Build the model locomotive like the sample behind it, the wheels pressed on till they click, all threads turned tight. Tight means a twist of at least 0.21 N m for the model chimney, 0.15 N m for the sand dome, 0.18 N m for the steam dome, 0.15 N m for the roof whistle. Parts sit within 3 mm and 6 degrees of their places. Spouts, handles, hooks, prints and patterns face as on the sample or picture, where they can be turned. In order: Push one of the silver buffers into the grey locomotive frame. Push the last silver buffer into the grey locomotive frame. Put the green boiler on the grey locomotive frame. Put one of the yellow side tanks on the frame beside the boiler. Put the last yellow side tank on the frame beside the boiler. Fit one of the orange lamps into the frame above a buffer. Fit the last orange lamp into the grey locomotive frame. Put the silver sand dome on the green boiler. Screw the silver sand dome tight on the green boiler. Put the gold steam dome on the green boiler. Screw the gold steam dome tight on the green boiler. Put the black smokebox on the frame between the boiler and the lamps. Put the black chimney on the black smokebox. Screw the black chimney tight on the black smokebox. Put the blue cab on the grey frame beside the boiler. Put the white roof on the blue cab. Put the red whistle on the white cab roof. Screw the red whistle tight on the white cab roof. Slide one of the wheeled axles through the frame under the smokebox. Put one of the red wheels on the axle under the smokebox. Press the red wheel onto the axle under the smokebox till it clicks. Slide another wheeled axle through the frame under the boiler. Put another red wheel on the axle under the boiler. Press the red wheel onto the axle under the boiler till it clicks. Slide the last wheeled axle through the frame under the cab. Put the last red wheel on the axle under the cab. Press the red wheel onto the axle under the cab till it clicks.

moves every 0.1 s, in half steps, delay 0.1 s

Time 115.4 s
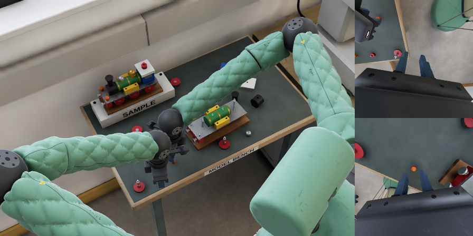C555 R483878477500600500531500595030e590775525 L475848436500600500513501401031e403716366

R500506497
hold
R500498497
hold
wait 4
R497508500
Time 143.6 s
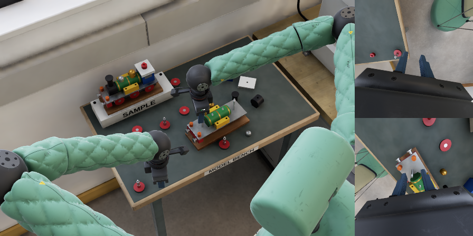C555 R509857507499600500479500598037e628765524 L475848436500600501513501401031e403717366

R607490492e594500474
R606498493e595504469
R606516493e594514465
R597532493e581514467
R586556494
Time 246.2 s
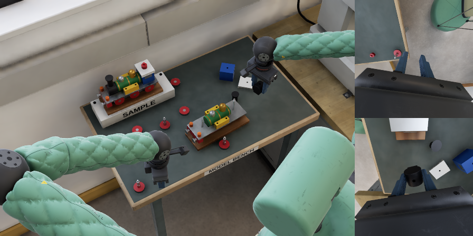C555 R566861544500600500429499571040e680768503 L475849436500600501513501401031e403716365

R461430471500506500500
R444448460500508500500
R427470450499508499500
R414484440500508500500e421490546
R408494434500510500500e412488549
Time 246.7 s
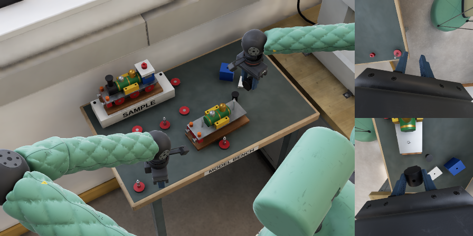C555 R552847535500600500434500575040e675765506 L475849436500600500513500401031e403716365

R406494433500510500500
R409496433500510500500
R408496434500510500500
R409496436501508501500e402494539
R408496434501508501500e393494537
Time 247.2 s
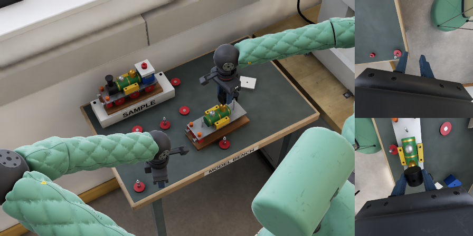C555 R528847518500600500441500580040e654763516 L475849436500600500513501401031e403716366

R418496441500508500500e402496531 Le499510507
R429496449500508500500e416502525
R452502466499506501500e435504516
R474516478e458512510
R491520489e478514506
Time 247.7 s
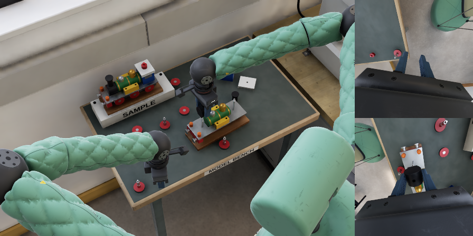C555 R510849506500600500446500584040e633761523 L475849436500600500513500401031e403716366

R498520496e485512505
R500516497
R500514497
hold
hold
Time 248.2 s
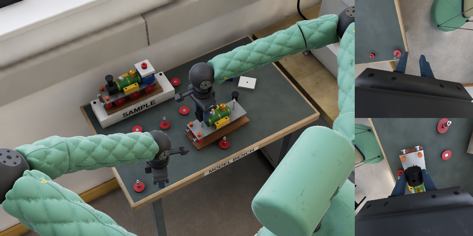C555 R510854505500600500446500584040e630764523 L475849436500600500513501401031e403716366

hold
hold
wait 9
R501496496
R501498496
R501500496501502501500
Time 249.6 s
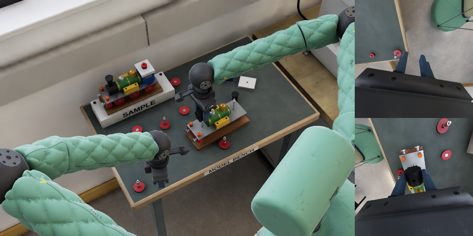C555 R510853505500600500446500584040e630764523 L475849436500600500513501401031e403716366

R501500496
R501502496
R500504497
R500506497
R498506496
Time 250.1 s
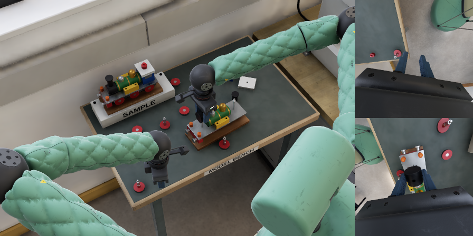C555 R510855505499600500446499584040e631764523 L475849436500600501513501401031e403716366

R498506496
R498506496
R498506496
R498508496
R498506496
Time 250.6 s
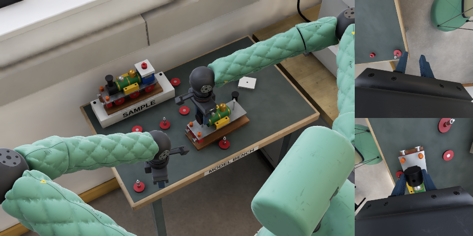C555 R510858505499600500446499584040e630766523 L475849436500600500513501401031e403716366

R501502496499500501500
hold
R504500498
hold
R503500500
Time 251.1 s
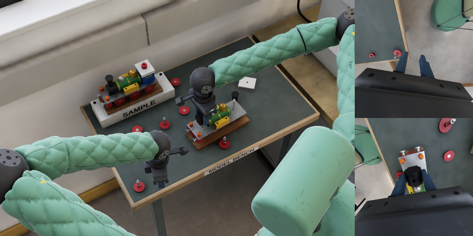C555 R510859505499600500446499584040e630766523 L475849436500600501513501401031e403716366

R500500500
R497500500
R496500499
R497496494
R498498493
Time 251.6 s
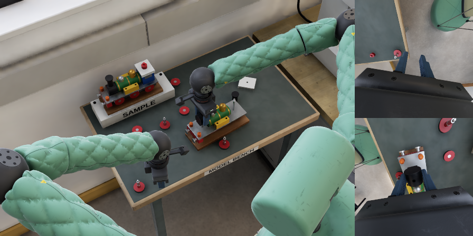C555 R510859505499600499446500584040e630767523 L475849436500600500513500401031e403716366

R500502494
R498506496
R498506496
R498508496
R498508496
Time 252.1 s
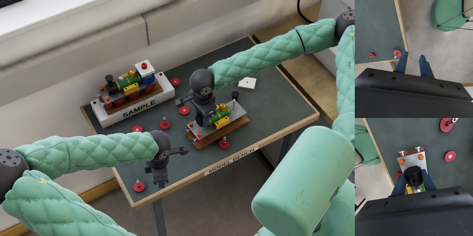C555 R510861505499600500446500584040e629767523 L475849436500600501513501401031e403716366

R498508496
R498506496
R501508496
R501508496
R500508497
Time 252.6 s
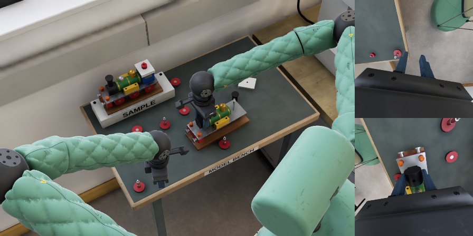C555 R510864505499600500446500584040e629769523 L475849436500600500513501401031e403716366

R500506497e483500503
R500508497e486502503
R500508497
R500506497
R501508496
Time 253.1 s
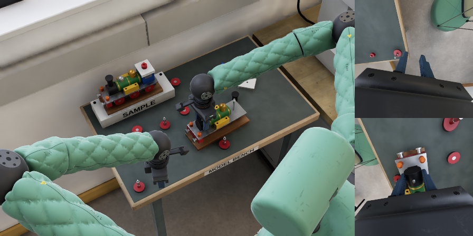C555 R510867505499600500446500584040e628769524 L475849436500600501513501401031e403716365

R501508496
R500496497500500500500
hold
hold
hold
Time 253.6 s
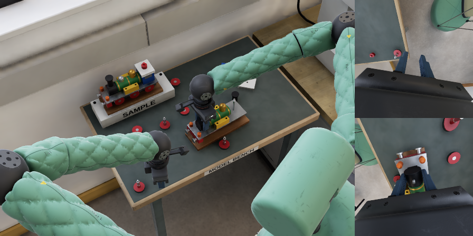C555 R510868505499600500446499584040e628770524 L475849436500600500513501401031e403716366

hold
hold
R501496496500500500512
hold
hold
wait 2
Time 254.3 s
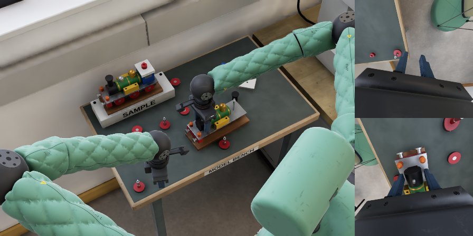C555 R510868505499600500446500584052e628770524 L475849436500600501513501401031e403716366

R500490497
R500476497
R499460499
R499450501500500500494
R493452516500502500500
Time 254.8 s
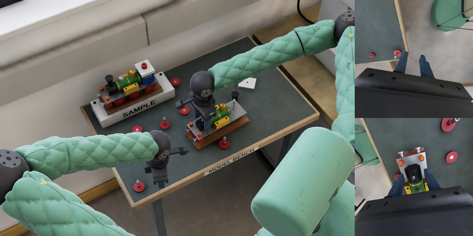C555 R510863505499600500446499584052e629768523 L475849436500600500513501401031e403716366

R484466534500504500500
R473480557501506499500e468494508
R464486579501508499500e456496508
R464486593500510500500e461496507
R474486600500512500500e463502507
